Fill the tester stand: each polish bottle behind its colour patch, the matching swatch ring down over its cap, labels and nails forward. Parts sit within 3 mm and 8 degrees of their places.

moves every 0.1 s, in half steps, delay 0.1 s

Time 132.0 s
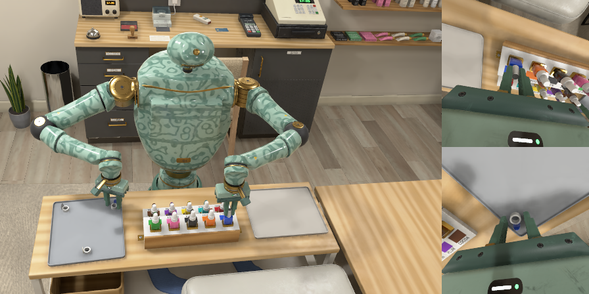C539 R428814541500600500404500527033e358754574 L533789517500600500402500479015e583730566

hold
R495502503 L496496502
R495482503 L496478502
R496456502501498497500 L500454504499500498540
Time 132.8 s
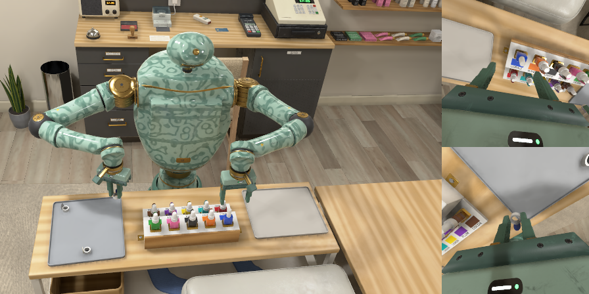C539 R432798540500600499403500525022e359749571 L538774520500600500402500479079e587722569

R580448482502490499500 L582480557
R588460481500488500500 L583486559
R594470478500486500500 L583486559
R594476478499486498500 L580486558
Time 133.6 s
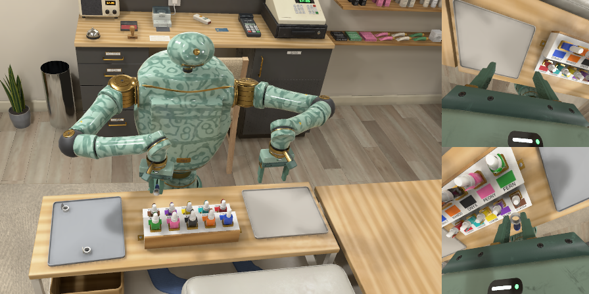C539 R471782530499600501400499505022e394742542 L571767541500600500402500479079e611721597

R597488477498486496500e635494472
R595488477499486498500e636492483
R598488478499486498500
R598488478498486496500
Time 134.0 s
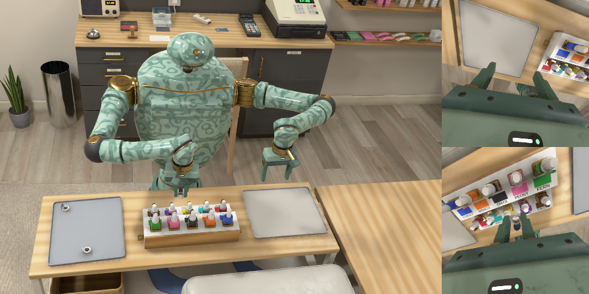C539 R493779525499600501400499495022e416740536 L573767542500600500402500479079e613721600

R596488479496488497500
R592488479496490497500
R582490482498492496500
R567492487498494496500
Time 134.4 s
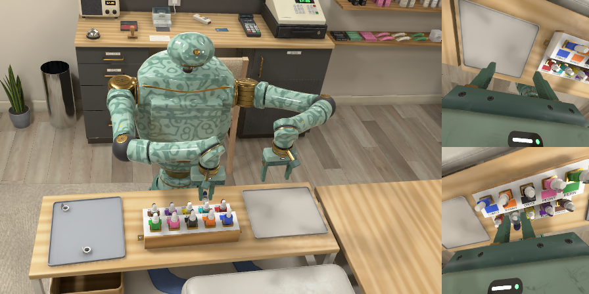C539 R514776520499600501401499486022e438738537 L573767542500600500402500479079e612721600

R540496492
R519498498499498498500
L495500503
R496500502499500498500
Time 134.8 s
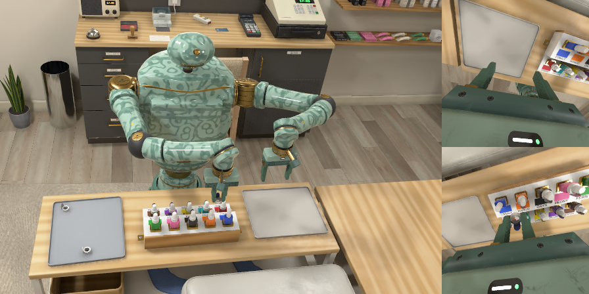C539 R523775518500600501401500484022e450736541 L573767542500600500402500479079e612721600

hold
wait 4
R495498504
hold
hold
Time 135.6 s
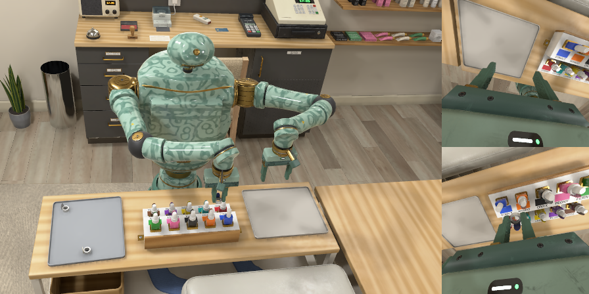C539 R523775518500600500401500484022e451736541 L573767542500600500402500479079e613721600

hold
B500504500
B500513500
R497500504 B500523501
B500528501
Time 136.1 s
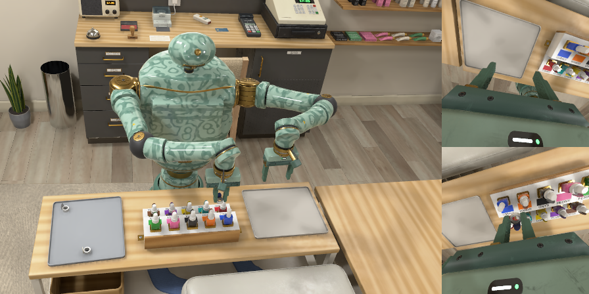C539 R526775518500600500401500484022e453736541 L575767542501600500402501479079e615721600

B500525501
B500514500
hold
hold
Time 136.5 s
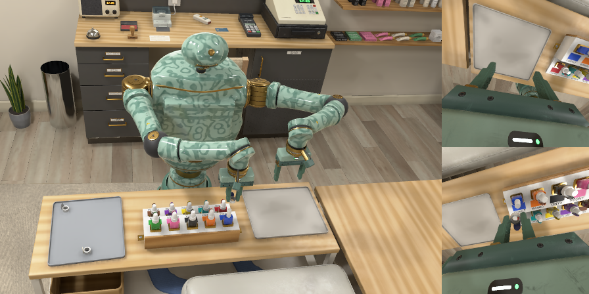C539 R535775520500600500401500484022e462736543 L584767544500600500402500479079e624721602

hold
hold
hold
hold
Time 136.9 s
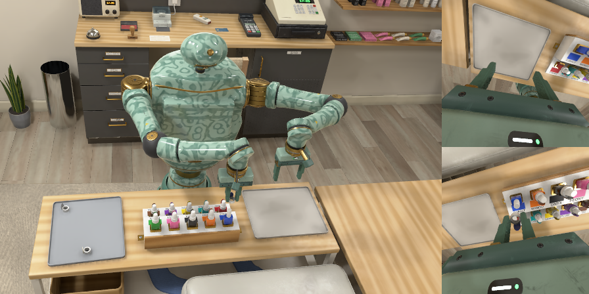C539 R535775520500600500401500484022e462736543 L584767544500600500402500479079e624721602

R489506490 L495500504
R489514476
R490518483
R492518497
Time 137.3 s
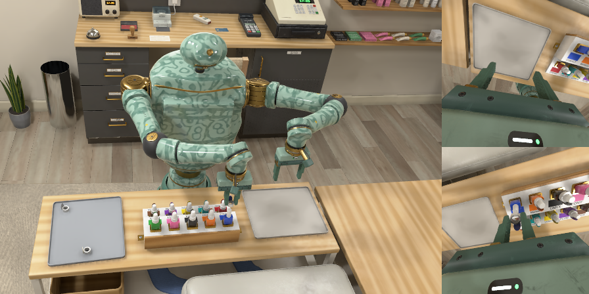C539 R534777516500600501401500484022e462737543 L584767544500600500402500479079e624721602

R493510503
hold
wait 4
R494498507
hold
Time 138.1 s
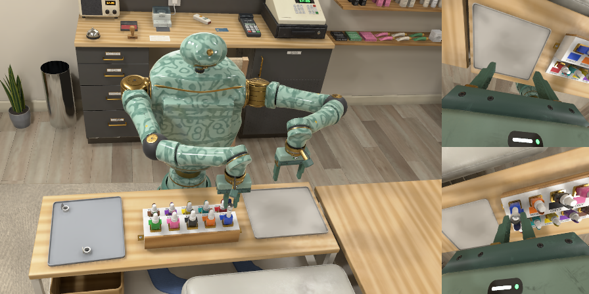C539 R533779516500600500401500484022e462739543 L584767544500600500402500479079e624721602

R494500505
hold
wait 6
R495504504
R496512506
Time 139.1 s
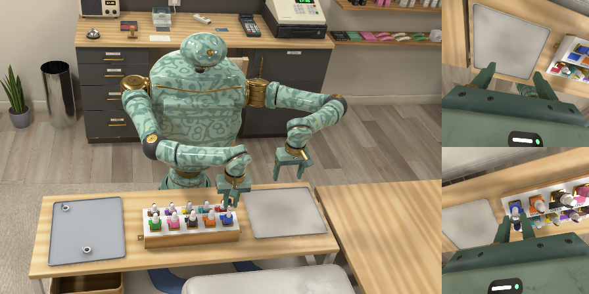C539 R533779516500600500401500484022e462739543 L584767544500600500402500479079e624721602

R496518506
R494524505
R494536505
R494542505
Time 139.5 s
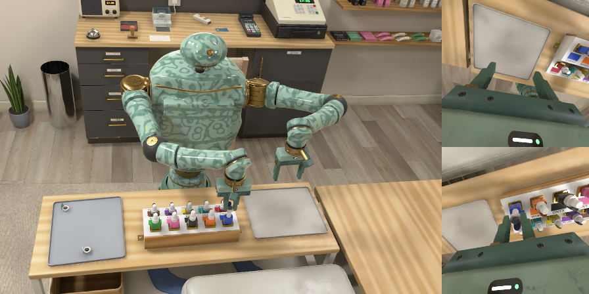C539 R534783516500600500401500484022e462741543 L584767544500600500402500479079e624721602

R495534504
R495518503497500499512
R495506504
R494502505
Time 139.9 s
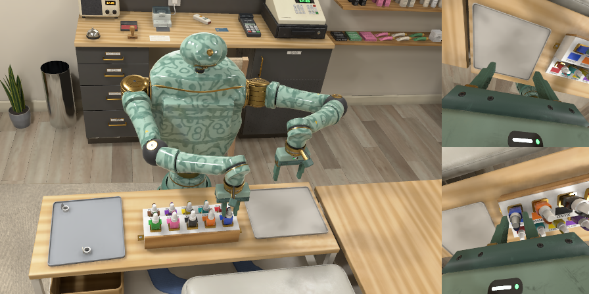C539 R534789516500600500401500484034e462746544 L584767544500600500402500479079e624721602

hold
R494496505
R495472504
R492446506500500500540
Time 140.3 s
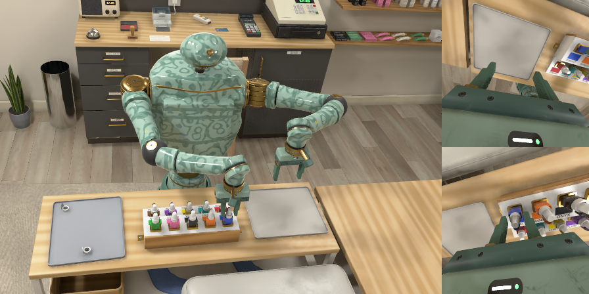C539 R534789516500600500401500484034e462746544 L584767544500600500402500479079e624721602

R479428516500498500540
R461420529499500498538
R438432542
R422450554502500499500
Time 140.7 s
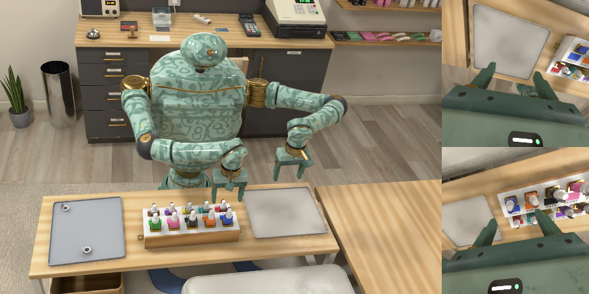C539 R529773520501600499401500484080e457737541 L584767544500600500402500479079e624721602

R412464561
R408472563
R409474565
R411474564
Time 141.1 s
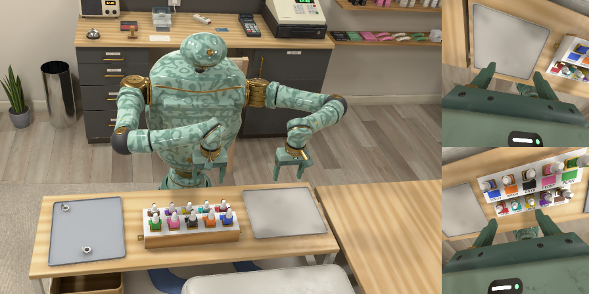C539 R511766532501600498401501483080e437731537 L584767544500600500402500479079e624721602

R418478556
R432482547
R454490533
R474494519
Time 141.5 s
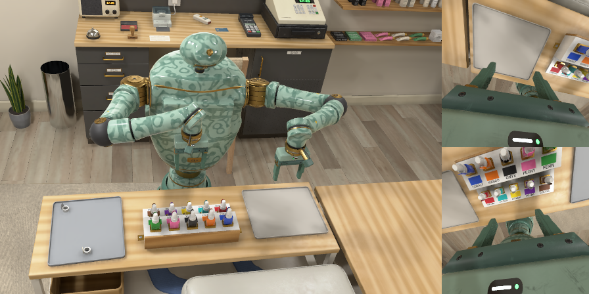C539 R496761543501600499401501484080e421725539 L584767544500600500402500479079e624721602

R486498509
R494500505501500502500
R495502503
hold
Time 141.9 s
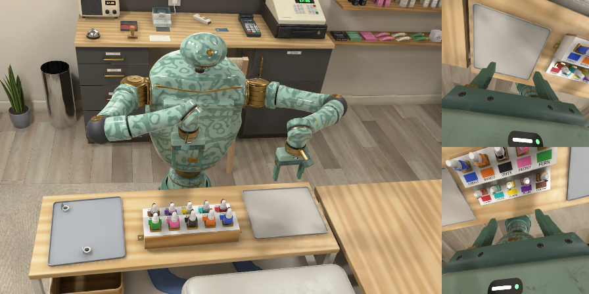C539 R494760545500600499401500484080e418723540 L584767544500600500402500479079e624721602

R496502502
hold
hold
R496504502 L494498501
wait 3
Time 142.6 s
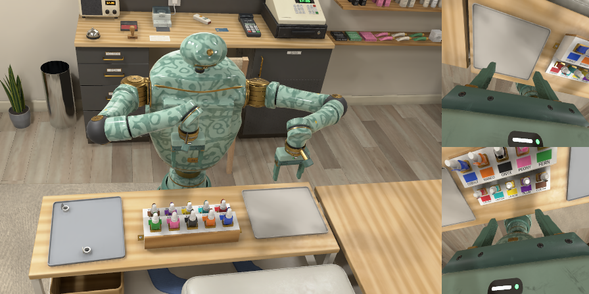C539 R494760544500600500401500484080e418723540 L584767544500600500402500479079e624721602

hold
hold
hold
hold
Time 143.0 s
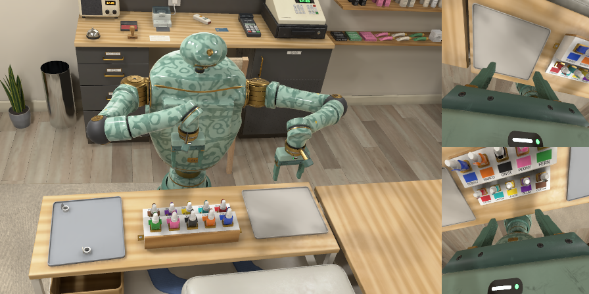C539 R494760544500600500401500484080e418723540 L584767544500600500402500479079e624721602

hold
hold
hold
hold
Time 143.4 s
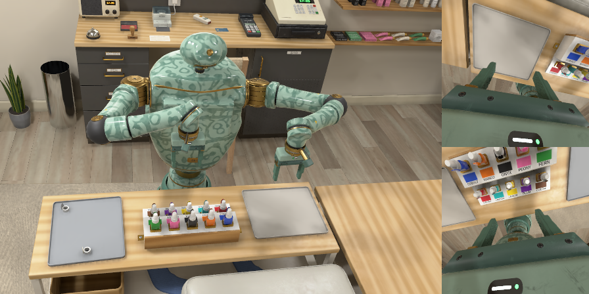C539 R494760544500600500401500484080e418723540 L584767544500600500402500479079e624721602

done
